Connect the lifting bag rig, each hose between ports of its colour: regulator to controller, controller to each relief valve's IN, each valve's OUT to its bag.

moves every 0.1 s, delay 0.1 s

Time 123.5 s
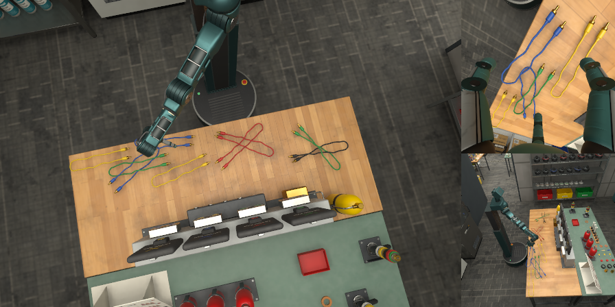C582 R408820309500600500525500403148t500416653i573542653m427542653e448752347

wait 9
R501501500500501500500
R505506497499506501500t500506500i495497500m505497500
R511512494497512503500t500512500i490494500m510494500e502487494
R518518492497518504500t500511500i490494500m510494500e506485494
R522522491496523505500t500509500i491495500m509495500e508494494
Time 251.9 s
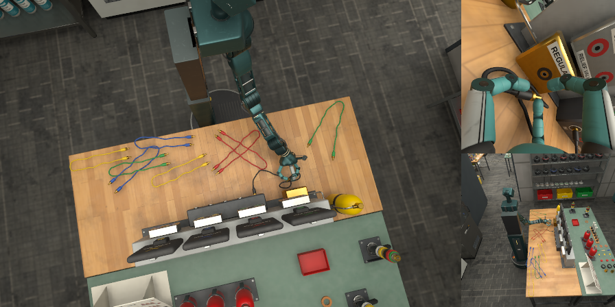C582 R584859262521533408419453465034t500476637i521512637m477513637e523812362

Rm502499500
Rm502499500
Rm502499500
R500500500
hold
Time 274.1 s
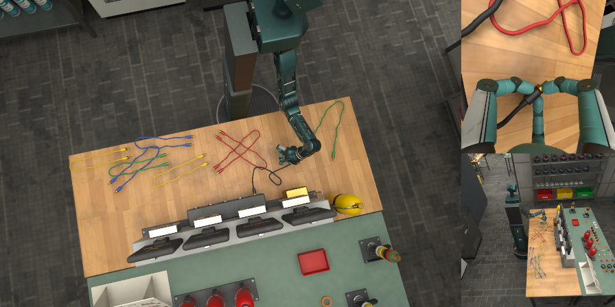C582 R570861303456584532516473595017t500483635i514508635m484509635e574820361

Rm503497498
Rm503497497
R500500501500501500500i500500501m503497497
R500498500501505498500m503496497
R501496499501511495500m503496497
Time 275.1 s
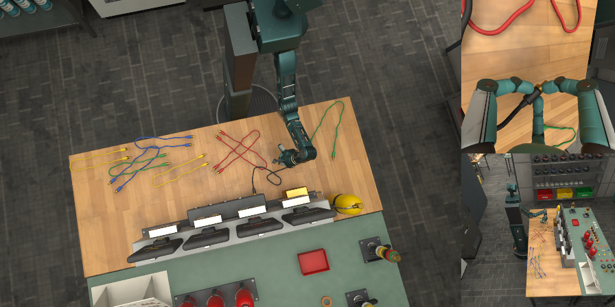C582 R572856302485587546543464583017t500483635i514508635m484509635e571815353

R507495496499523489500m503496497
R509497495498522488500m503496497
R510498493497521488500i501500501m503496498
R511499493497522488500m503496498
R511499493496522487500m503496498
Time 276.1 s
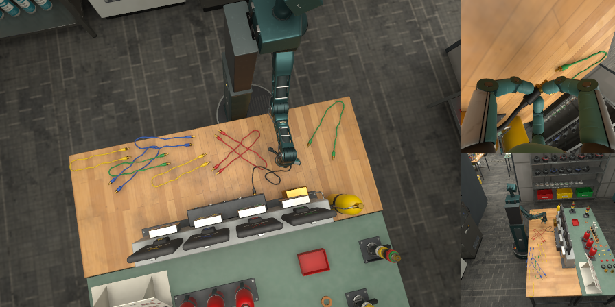C582 R585853294557580520572440535018t500483635i514508635m484509635e561816352

R510494496500521487500m503496497
R509493497501522486500m503496497
R508493497502521486500m503495497
R507492498503521486500m503495497
R506491498504521487500m503495497
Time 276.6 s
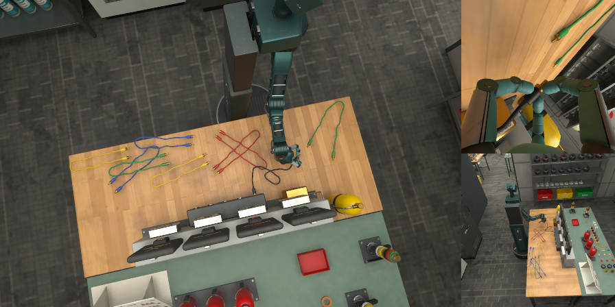C582 R591849292578562494562422507018t500483635i514508635m484509635e557821358

R504491498506521487500m503495497
R502491498507520486500m503495497
R501492499507520486500m503495497
R500492498508520487500m503495497
R499493498510519488500m502496497
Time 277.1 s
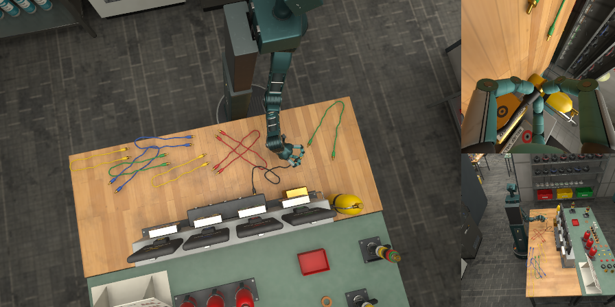C582 R593844290584544468538410476018t500483635i515508635m484509635e554825366

R498494498511519488500m502496497
R497496498512519488500m502496497
R496497497513519488500m502496498
R495500496514518489500m502496498
R494502494515517490500m502496498
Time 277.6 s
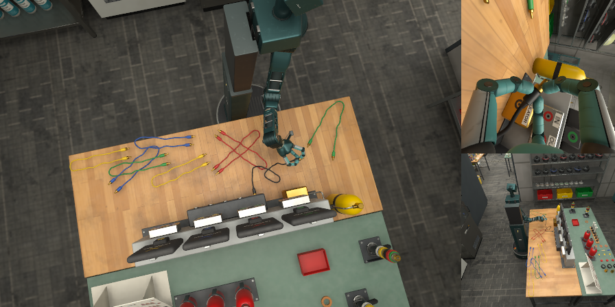C582 R591841288577536447504414449018t500483635i515508636m484509635e553827371

R494505492516517491500m502496498
R494508491516517492500m502496498
R494511488517517494500m502496498
R494513485517518495500m502496498
R495515481516519495500m502496498
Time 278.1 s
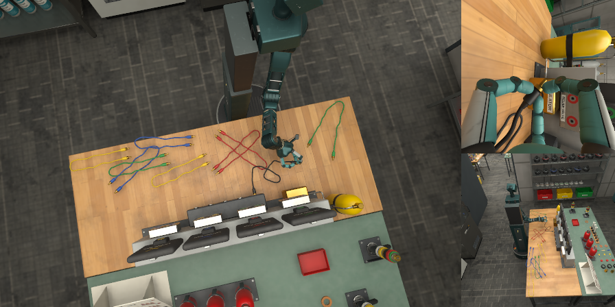C582 R588845282564543436473435429018t500483635i515509636m484509635e553827370

R495517477514520495500t500503498i498499498m502497499
R496518473512521495500t500502499m501498500
R497519472510523496500t500503498m501497499
R497519472508524496500i498499499m502497499
R498519473506523496500t500505497i498499499m503496498
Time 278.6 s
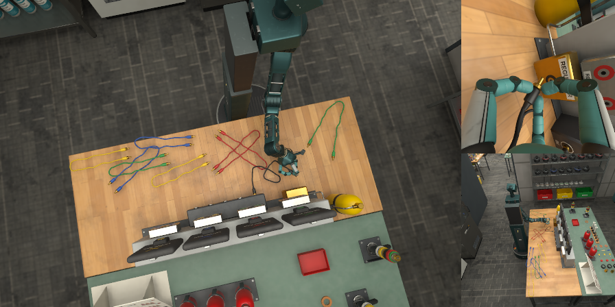C582 R585855268540555427440456434018t500482636i513508634m484509635e554824365

R498516478503519497500t500505496i498499498m503496497
R498511486502514498500t500506496i497499498m503495497
R499505494501508499500m503495497
R500501498t500505496i500500501m502496498
Rt500505497m501497499
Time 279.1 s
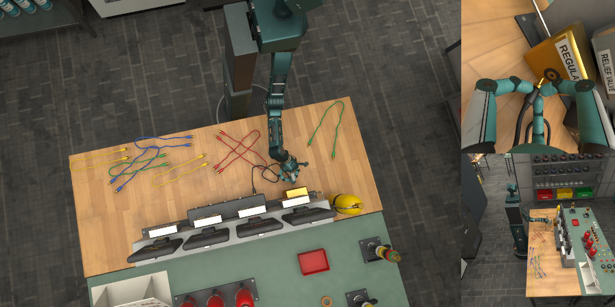C582 R584862260522558422422462450015t500482636i510506632m485509635e556823362

Rt500505496m502496498
R500500500499501501500t500506496i499500499m503495497
R500499499496508504500m503495498
R501498498492515508500m503495498
R502497497490518510500m503495498
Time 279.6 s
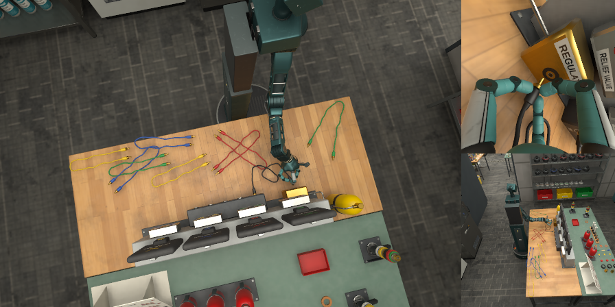C582 R584862259514556418420457458015t500482636i510506632m484509635e558824364

R502496497490517509500m503495498
R501497497493510505500m503495498
R500498497497504502500m503495498
Rt500505497i502501502m501497499
Rt500503498i504502503m499498500
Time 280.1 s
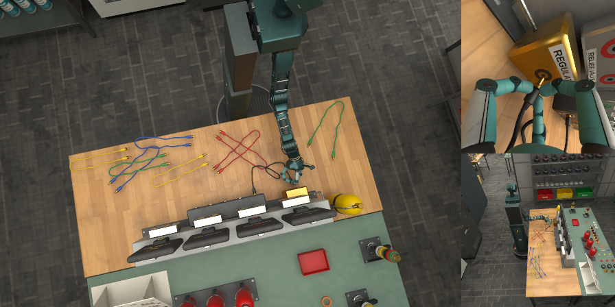C582 R584860257491546411419444480015t500482636i510506632m485509635e562826370

Rm499498500
Rm499498500
R500501500m500498500
R500502499m500498500
R499502498m500498500
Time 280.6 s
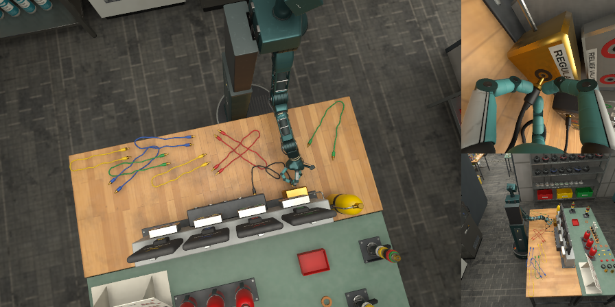C582 R584860257491546412419444479018t500482636i514508635m484509636e563826369

R499501497m500498500
R500501497m500498499
R501500497m501498499
R501499497m501498499
R502497497499503501500m500498499
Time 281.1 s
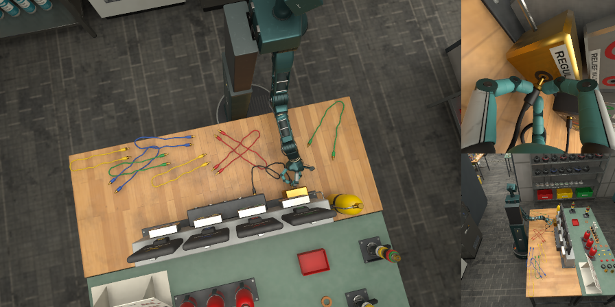C582 R584861255491546412419444479019t500482636i514508635m483510636e563826368

R503496498498506502500m500498500
R502495499496505502500m501498500
R501495499495502500500m501497500
R500498499494501499500t500503499i499499500m502497499
R500499499494500499500t500501500m503498498
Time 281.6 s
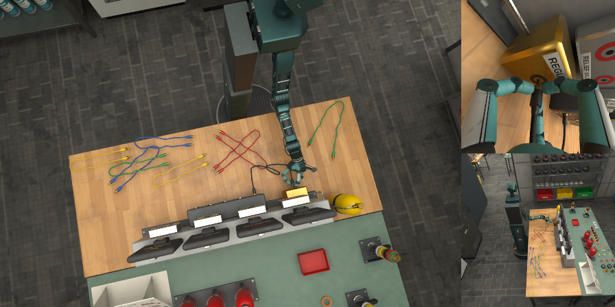C582 R584859255485540410419442488017t500484635i514508635m484509636e564826369

R500499499496500499500
Rt500502500i499499499m503498498
Ri498499499m504498498
Rt500504499i497498498m505497498
R499500499499499500500t500506497i494497496m508495495
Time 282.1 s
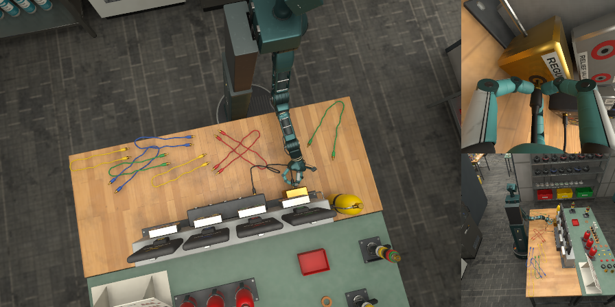C582 R585859254485536408419443491015t500483635i512507634m485509635e564827370

R499501500496497499500t500514491i485491488m517490487
R499503500492496498500t500522483i476486476m526485475
R498504500491495498500t500523481i474485473m526485473
R497503500491495498500t500522482i475486475m524486476
R497503499494497498500t500520484i477487478m523487479
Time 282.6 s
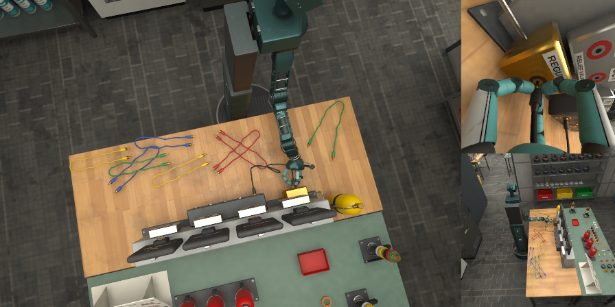C582 R585859254492526404418444492013t500484636i512507634m487507634e562828373

R498502497t500519485i479488480m521488481
R499501495t500518487i480489482m519489483
R499501494t500517488i481489484m518489485
R499502494t500516489i482490485m518490486
R498502495m517490486
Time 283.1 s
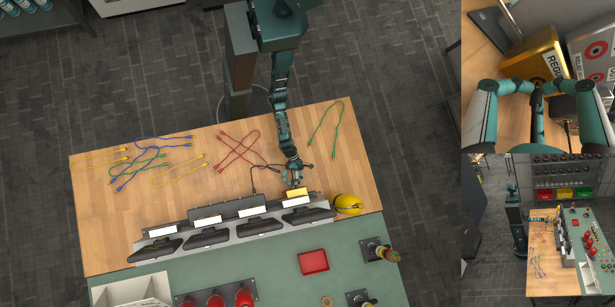C582 R585859254494522403417444492013t500484636i512507634m487507634e562828373

Rt500515489
Ri483490486m517490487
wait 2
R497502495
R495503496
R495503494
R496503493
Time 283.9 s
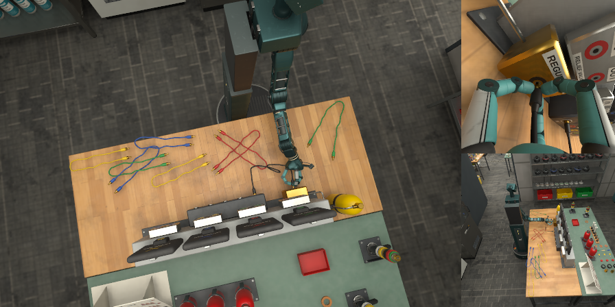C582 R585859254495522402417444492013t500484636i512507634m487507634e562828373

R496503493
R496503492t500516489i482490485m518490485
hold
hold
Rt500517488i481489484m519489484
R496503492
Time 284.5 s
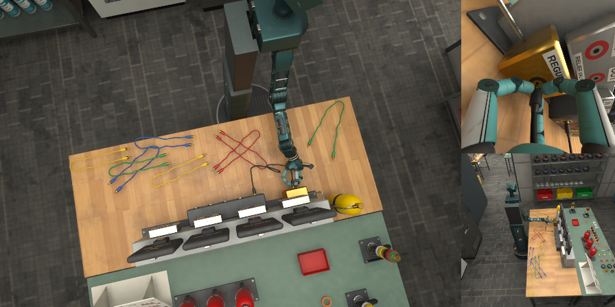C582 R585859253495522402417444492013t500484636i512507634m487507634e562828372

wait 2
R498502496
R500501499500499500500
R500501499499495500500
R498502499497492499500
R498502499497492499500m518490485
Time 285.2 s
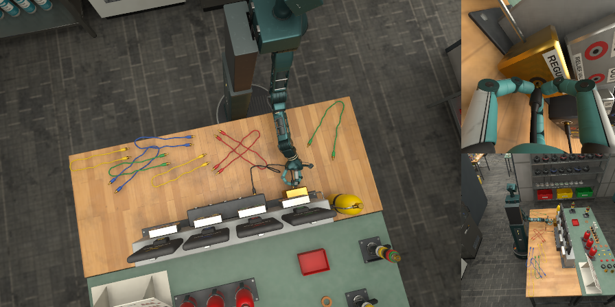C582 R585859254498521402418444490013t500484636i512507634m487507634e561828373

R499502498498494499500t500516489i482490485
R500501496499496500500m517490486
R501501495t500515489i483490486m517490487
R501501494500500500500m516491487
R501501493
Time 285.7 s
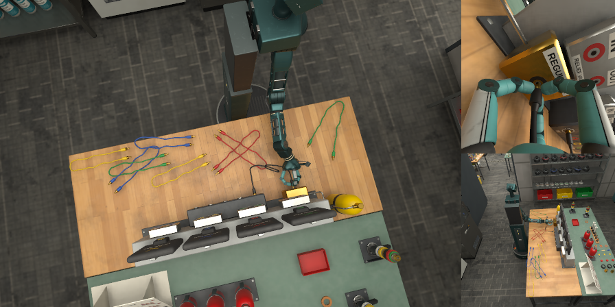C582 R585859253508517402418445484013t500484636i512507634m487507634e559828372

R501501493
R501501495
hold
hold
R501501498t500508495i490494493m509495494
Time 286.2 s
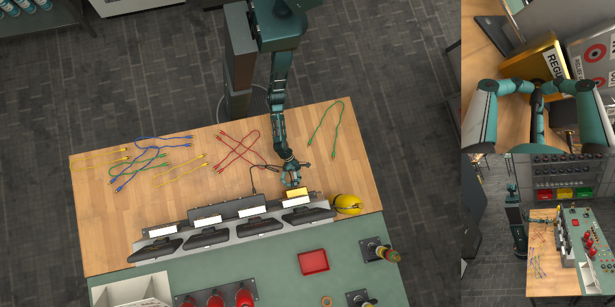C582 R585859252507517402418445484013t500484636i512507634m487507634e560827370

R500500500t500500501i499500500m501500500
Rt500499500i501500500m499500500
R500501501501499500500t500498500i502501500m499501500
R499499507505496499500t500498499i502501500m499501500
R498498514509493497500t500497499i503502500m498501499
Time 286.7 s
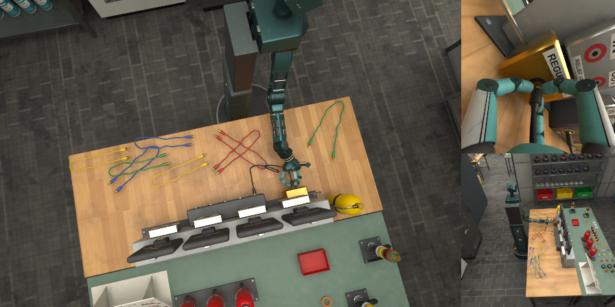C582 R585859253508517402418445484016t500482637i513507635m486508635e559827371

R496498517511492496500t500494500i506503501m495503500
R496499517511493497500t500495500i506503501m493504501
R498499510507496498500m495503502
R500500503t500499500i503502501m498501501
R500500500500499500500m500500501
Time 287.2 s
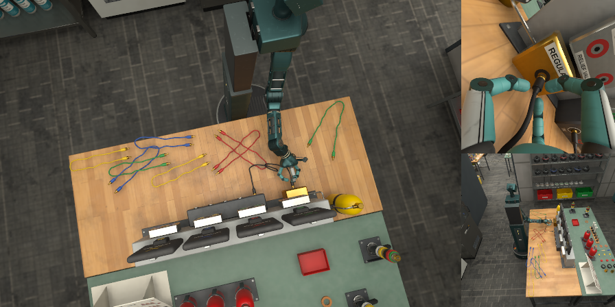C582 R584859260520533408419453466030t500476636i519511636m479512636e557828373

hold
hold
Rt500503500i498499500m502499500
Rt500505500i496498500m504498500
Rm504498500
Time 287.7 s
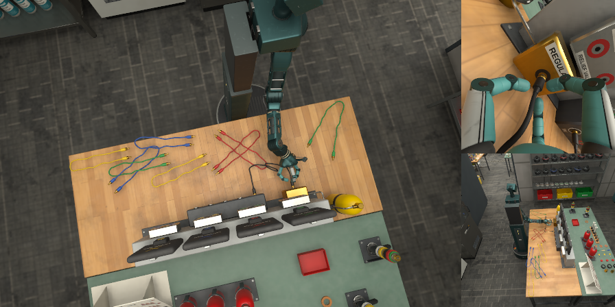C582 R584859260521533408419453465029t500477636i520512636m480512636e556828373

Rt500504500i496498500m504498500
Rt500503500i496498500m504498500
Rt500503500i496498500m504498500
Rt500503500i496498500m504498500
Rt500504500i496498500m504497500
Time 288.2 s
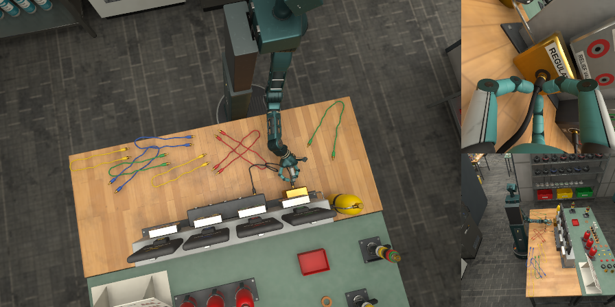C582 R584859260521533408419453465017t500483636i514508636m486508637e556828373

Rt500504500i496498500m504497500
Rt500504500i496498500m504497500
Rt500504500i499500500m504497500
Rt500505500m505497500
R501500499t500500499i500500499m505497499
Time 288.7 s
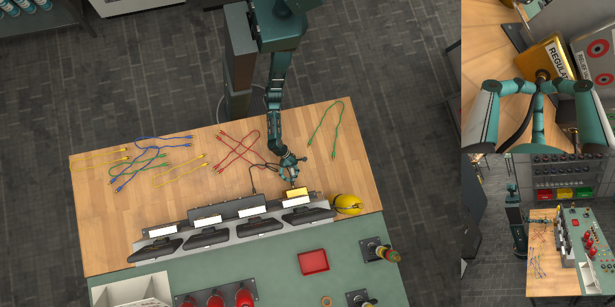C582 R584859260521533408419453465008t500487637i512507637m490506637e556828373

Rt500500499m506497499
Rt500506495i492495494m508495493
Rt500517487i479488481m520488479
Rt500525478i471483467m529483464
Rt500526476i475486470m530483461
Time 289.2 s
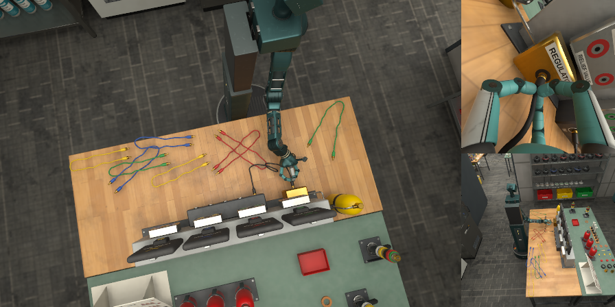C582 R584859260521533408419453465002t500488636i506503632m492505636e556828373

Rt500522482i479488478m527485470
R501499498t500520484i481489481m524486474
R501499495m525486473
R502500493t500522482i479488478m526485470
R502501489t500524479i477487474m528484466
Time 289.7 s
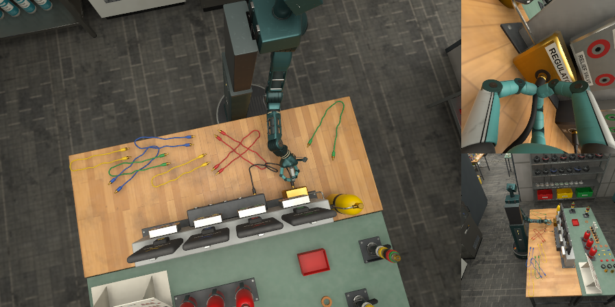C582 R584859260521533408419453465001t500489635i506503632m492504636e557828373

R503501487t500525477i475486471m530483462
R504501486t500525478i475486472m530483464
R504501486t500525479i475486473
Rt500524480i475486474m529483466
R503500489
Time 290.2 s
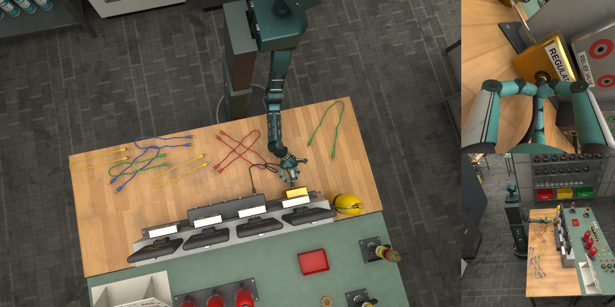C582 R584860258521533408419453465000t500489633i506503631m493504634e557827370

R503499490
hold
hold
R502500495
R501500499
R500500500501500500500i475486473m529483465
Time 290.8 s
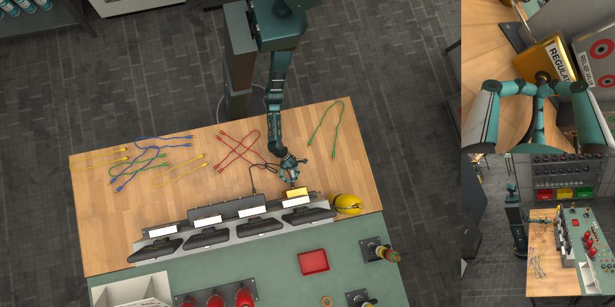C582 R584860258521532408419453465001t500489634i506503631m493504634e557827370

R500500501t500525478i475486472m530483463
R500500500
hold
hold
Rt500525478i475486472m529483464
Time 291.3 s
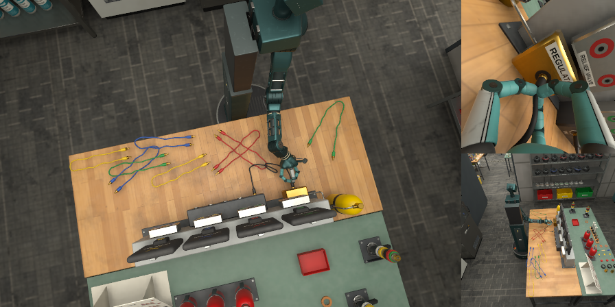C582 R584860258521533408419453465001t500489635i506503632m493504635e557827371

Rt500516492i483490489m522488482
Rt500490511i509505512m495503508
Rt500470516i530518519m472516515
Rt500464515i535520517m465520515
Ri543525515m463521511
Rt500489502i545526512m485509503
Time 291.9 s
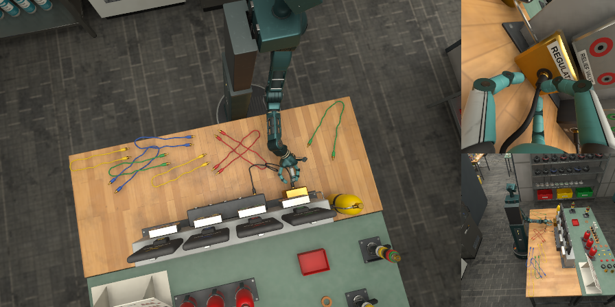C582 R584860261521534408419454465047t500459652i514508641m467519652e556828372

Ri549528511m497502500
Rt500501499i552530508m503498499
Ri545526505
R501503496i499499500m502499500
Ri492496500
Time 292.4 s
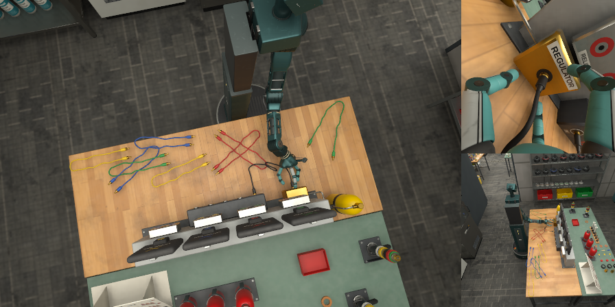C582 R584860259521532408419454465087t500454652i554531652m459524652e556828372

R501498496i490494500
R500498502i491495500
R498492511i492495500
R494479529500499501500
R490469542499497504500
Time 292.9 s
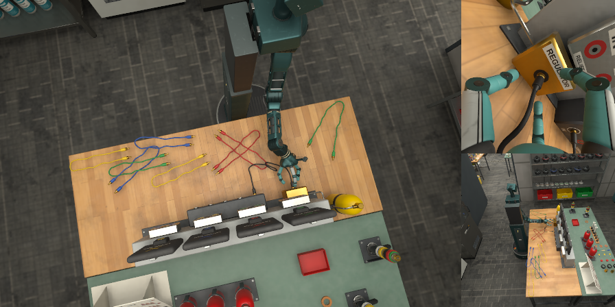C582 R583857262521533408419453465077t500454652i542524652m460523653e556828374

R488472540498492512500
R488481530497487519500
R487489521496484523500
R485493517496483524500
R484495517496484524500
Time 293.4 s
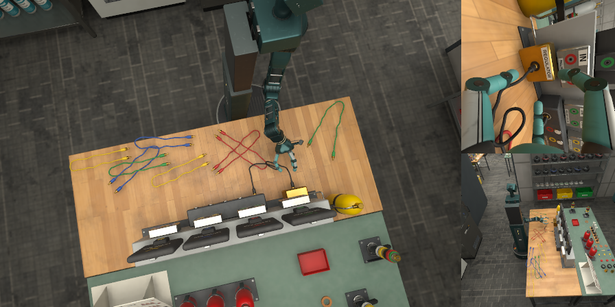C582 R577845279530535411445430454076t500454652i540523652m460523653e555832385

R483496517496485524500
R482498516496485525500
R482499514496484525500
R482500512496484524500
R482500511496485523500
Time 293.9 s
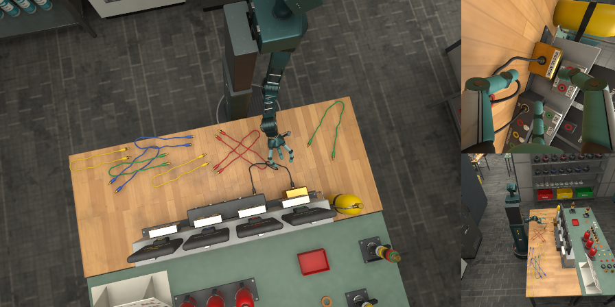C582 R568844288537544418497413452076t500454652i540523652m460523653e554832385

R483502510497485523500
R483503510498484524500
R482504510499483524500
R482505510500483523500
R482506511502483523500
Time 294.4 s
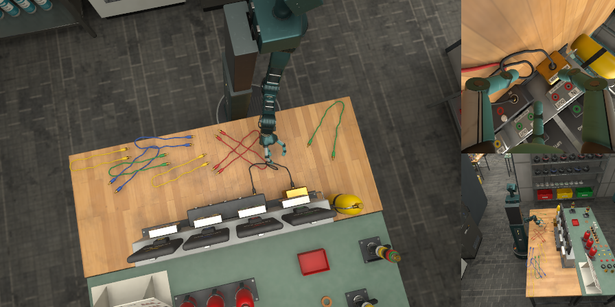C582 R558846294539558428548421463076t500454652i540523652m460523653e553832385

R481506513504483523500
R480507515506483522500
R479507516507483522500
R478507518509483522500
R478507520511483521500
